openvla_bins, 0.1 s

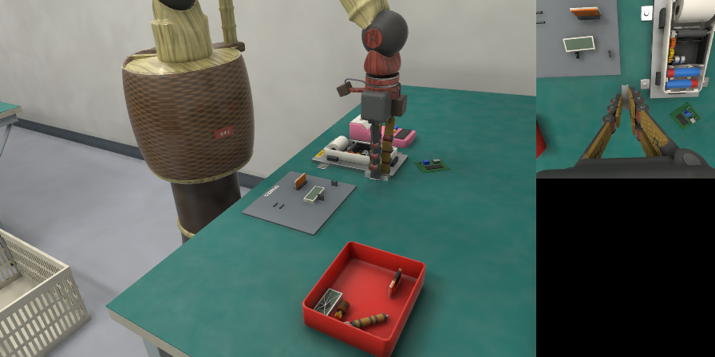R 237 -24 888, 8 87 49, 55 -45 71, 12. Base. Camera 482, -9 -87 -48

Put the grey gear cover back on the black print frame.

127 120 125 128 128 128 0 128 128 128
